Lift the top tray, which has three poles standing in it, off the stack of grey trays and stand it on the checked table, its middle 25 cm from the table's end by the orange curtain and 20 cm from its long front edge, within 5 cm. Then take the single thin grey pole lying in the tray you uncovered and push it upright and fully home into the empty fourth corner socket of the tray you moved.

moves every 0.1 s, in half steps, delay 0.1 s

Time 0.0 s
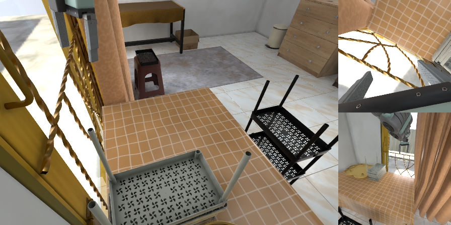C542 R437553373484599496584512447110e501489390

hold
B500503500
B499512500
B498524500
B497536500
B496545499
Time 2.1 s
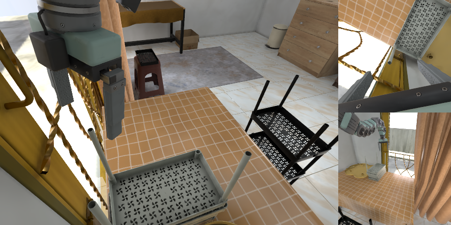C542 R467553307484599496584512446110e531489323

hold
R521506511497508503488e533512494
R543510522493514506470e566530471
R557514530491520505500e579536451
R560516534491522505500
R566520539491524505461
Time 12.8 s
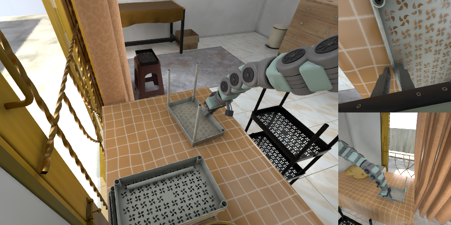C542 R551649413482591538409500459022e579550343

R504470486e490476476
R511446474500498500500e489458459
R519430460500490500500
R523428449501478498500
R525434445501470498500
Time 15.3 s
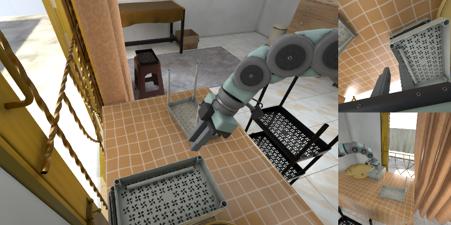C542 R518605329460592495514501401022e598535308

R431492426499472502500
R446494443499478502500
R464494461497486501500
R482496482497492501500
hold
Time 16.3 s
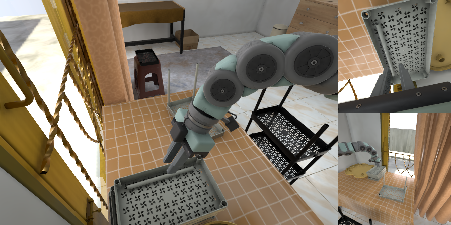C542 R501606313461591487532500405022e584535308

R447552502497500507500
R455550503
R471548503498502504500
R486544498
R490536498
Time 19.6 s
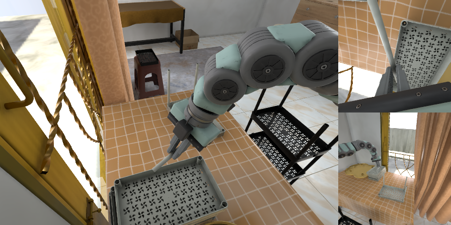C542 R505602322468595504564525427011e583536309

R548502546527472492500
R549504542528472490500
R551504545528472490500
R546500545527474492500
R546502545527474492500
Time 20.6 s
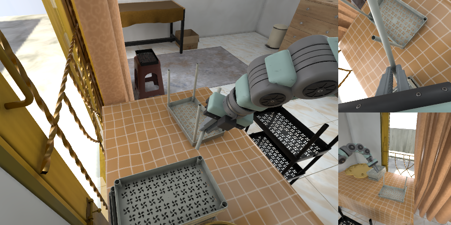C542 R532602346472589537593534487011e605546317

R545506547527472492500e558520533
R545508549525472491500
R544512551525474491500
R539514551526474494500
R541518552526474494500
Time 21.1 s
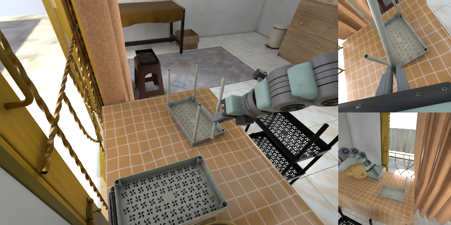C542 R543604358469582548595527516011e620551326

R542520555526472494500
R539524557525472491500
R541528558525474491500
R539530557525474493500
R539532557525474493500
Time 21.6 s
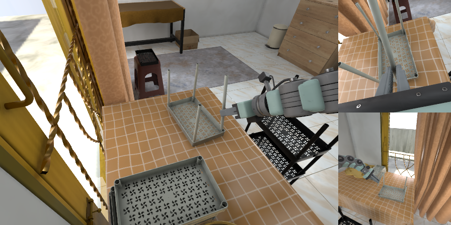C542 R555611374460570559588511547011e637555340

R532538548520478493500
R523544533515482495500
R515548517
R503542503
R498524499
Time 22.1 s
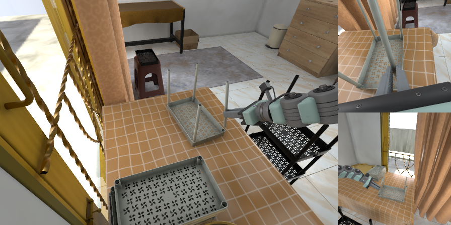C542 R561622384453563562580500560011e647558350

hold
hold
hold
R500506500
R501510498
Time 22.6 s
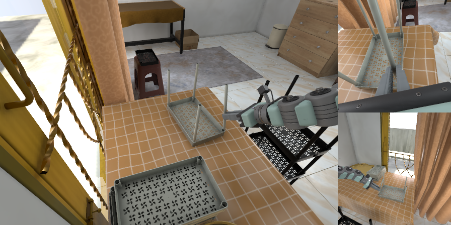C542 R561624384454564562580500560011e646559350

R501510498
R500508500
hold
R501504503
R501502503502500501500
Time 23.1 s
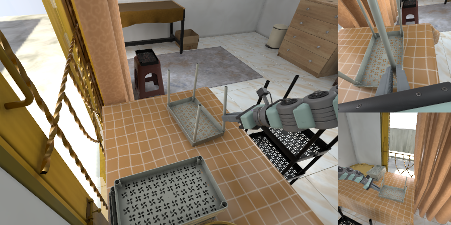C542 R561627383453564561580500560011e646559349

R500502500505500504500
R504502495510500508500
R508502492515500511500
R509502489517500511500
R507504488515500511500
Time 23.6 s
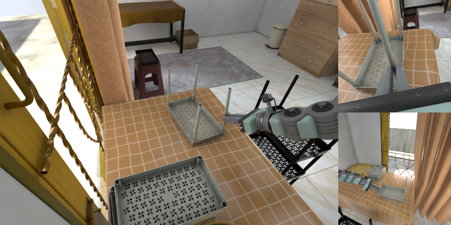C542 R562627383449554567580500560011e647561346

R506506490510500508500
R506508492503500503500
R504506495500500500500
hold
hold
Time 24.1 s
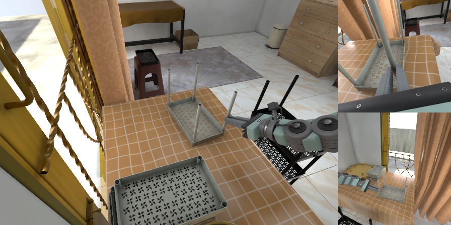C542 R563627381446545571580500561011e647564343

hold
hold
hold
R500502500493500495500
R498498504490500492500
R497500507483502489500
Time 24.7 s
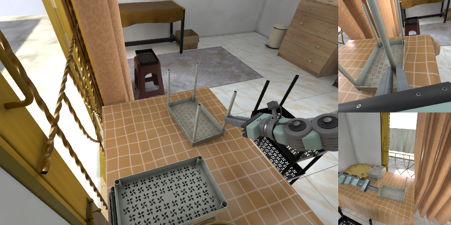C542 R562626381447547570580500560011e647563344

R496504509480500485500
R493506506481500488500
R496508505488500493500
R497506501493500495500
R500506500
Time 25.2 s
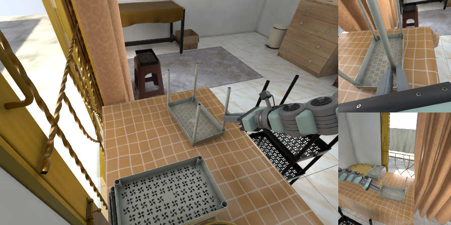C542 R561626383452560564580500560011e647560347

R501506498498498499500
R503506499501500503500
R505506498507500505500
R506506492510500508500
R506506490511500509500
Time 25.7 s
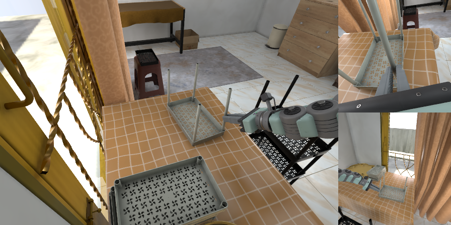C542 R562627383450556566580500560011e647561346

R506508490511500509500
R506508492508500506500
R502508494503500503500
R502508496
hold
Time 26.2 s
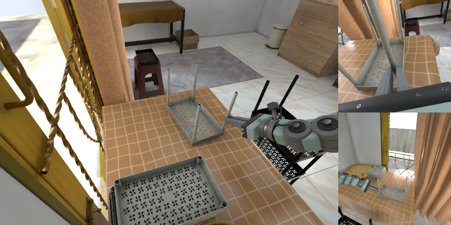C542 R563627381446545571580500560011e647564343

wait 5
R503504499
R502500501
R500496504492500492500
R497492507488500488500
R492490508481500488500
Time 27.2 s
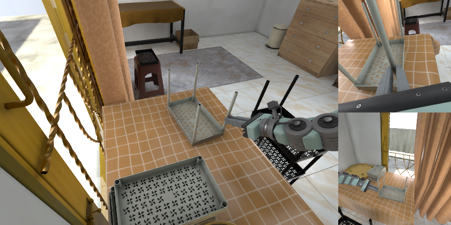C542 R563627381448548570580500560011e647563343

R490488509479500487500
R492492510483500489500
R495496507489500491500
hold
hold
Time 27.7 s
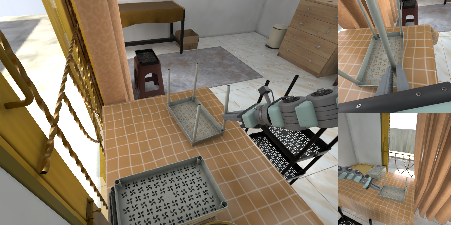C542 R561624383454564561580500560011e647559348

hold
hold
R500506504495500496500
R497512507489500491500
R495512507489498491500
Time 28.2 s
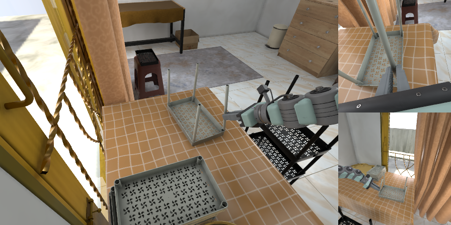C542 R561625383455566560580500560011e646558348

R497510503492498494500
R499508502
R499506502
hold
R499500502
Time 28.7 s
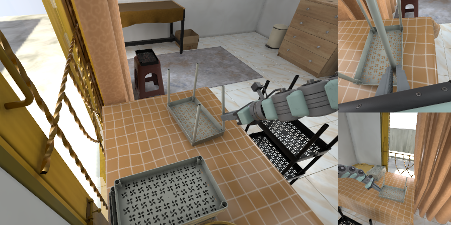C542 R560627385458572555579500561011e644558352

R499500502
R498500504
hold
R499500502
hold
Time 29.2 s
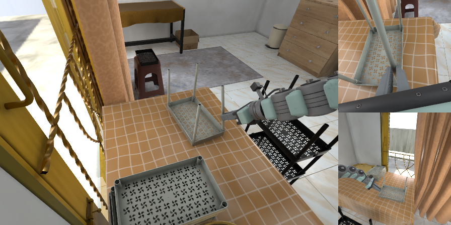C542 R560627385458572555580500561011e644558352

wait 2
R498502499502500501500
R500502500506500502500
R503502497508500506500
R506502496510502508500
R505500493511500509500
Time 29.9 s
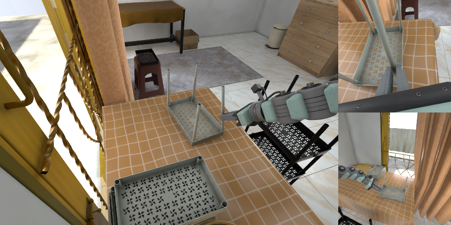C542 R560628385457570557580500561011e644559350

R501498492
hold
hold
hold
hold
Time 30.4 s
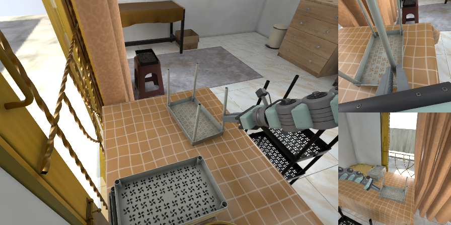C542 R561628384454564561580500560011e646560347

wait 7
R503502497510500508500
R508502492516500513500
R510502487516500513500
R506502490513500510500
R503502493508500506500
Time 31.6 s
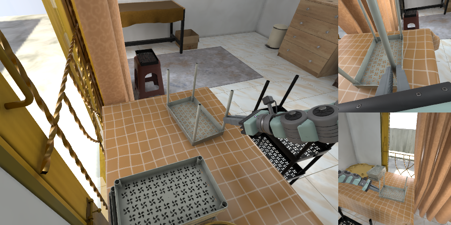C542 R562628383449553568580500560011e648562343

R500504496
R500504500
R502506501
hold
R502506501
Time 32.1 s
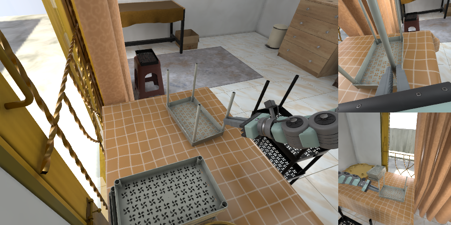C542 R562629382448550569580500560011e647563342

R502506501498500499500
hold
R501506503
hold
R500502500
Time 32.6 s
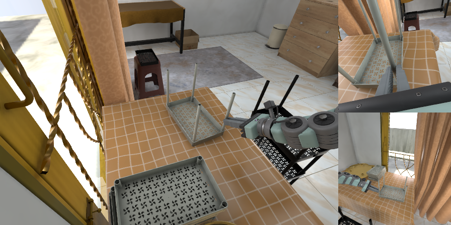C542 R562630382448551569580500561011e647563342

hold
hold
hold
hold
hold
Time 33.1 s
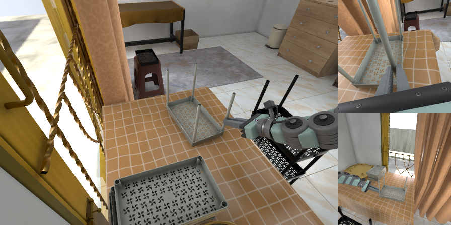C542 R562630382448551569580500560011e647563342

hold
hold
hold
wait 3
R502504501
R502506501
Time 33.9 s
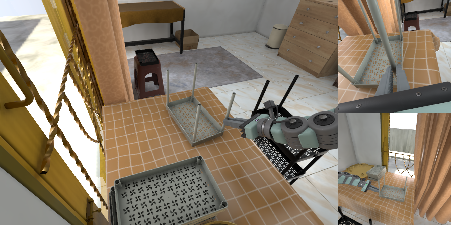C542 R562630382448551569580500560011e647563342

hold
R501508503
R501508503497500497500
R502508501
hold
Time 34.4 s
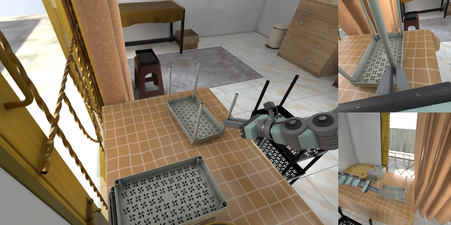C542 R563631382448552568580500560011e647563342

hold
R498500499501500503500
hold
hold
R500498500
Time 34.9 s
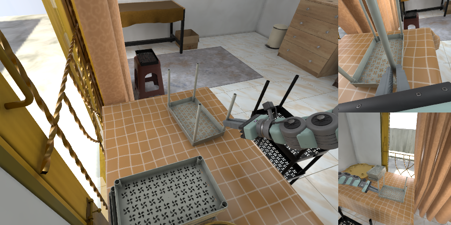C542 R563632382448552568580500560011e646564342

hold
R500498500
R500498500
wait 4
R500500500502500501500
R501502498
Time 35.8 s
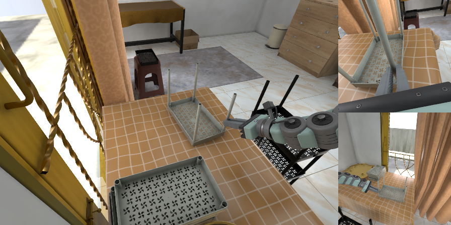C542 R563631382448552568580500560011e646563342

R501504498
R500504500
R499504502500500500500
R500504500
R500506500498500499500
R500508500
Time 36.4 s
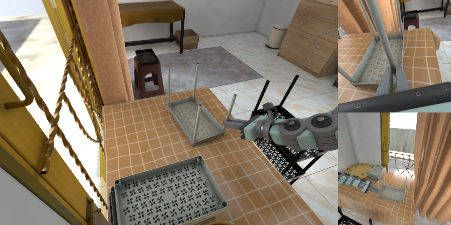C542 R563632382448551568580500560011e646564342

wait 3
R502508501
hold
R502506501
R502502501
R502500501500500500500
R501498498
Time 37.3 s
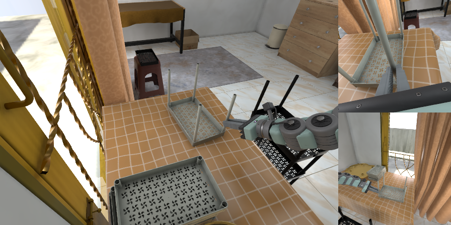C542 R563632382448551568580500561011e646564342

R501496498
R500494500
R499494502502500501500
hold
hold
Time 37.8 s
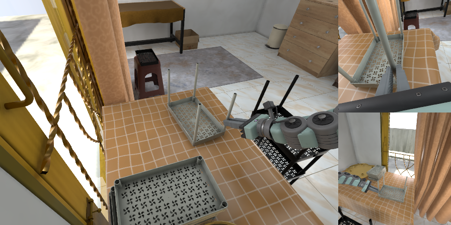C542 R563631382448552568580500561011e647563342

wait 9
R500500500
R500502500
R500506500500500500522
hold
hold
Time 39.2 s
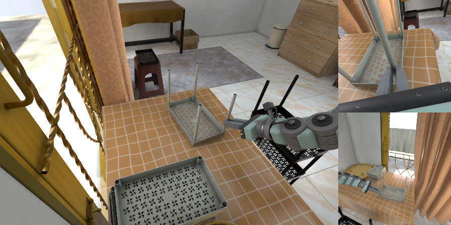C542 R563632382449552568580499560011e646564342

hold
hold
hold
hold
hold
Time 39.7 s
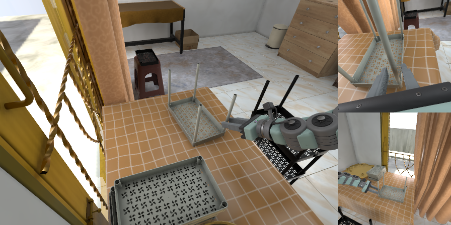C542 R563632382448552568580500560033e646564342

R502498496
R516484478
R530470458498500499503
R545462443490500494500
R548458438484500487500
R544460442482502486500
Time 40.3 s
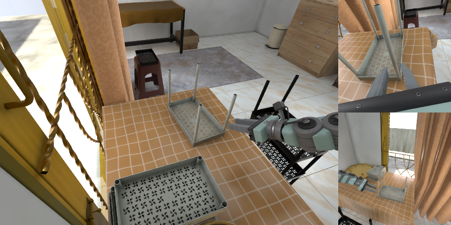C542 R568626373449555566579500561033e653559338

R536468454484502487500
R521482476490500492500
R508496492
hold
hold
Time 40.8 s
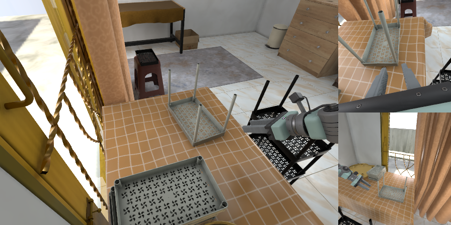C542 R576619364455567559579500561036e660549331

hold
hold
hold
hold
hold
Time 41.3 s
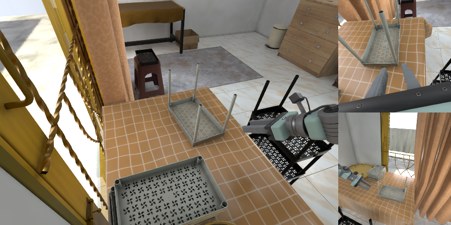C542 R576619364455567559580500561036e659549331

hold
hold
hold
hold
hold
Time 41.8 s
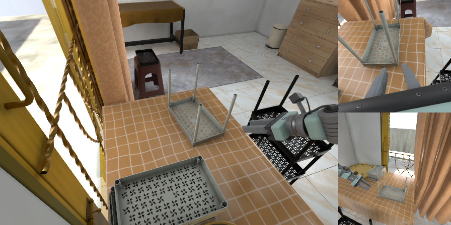C542 R576619364455567559580500561036e659549331

done
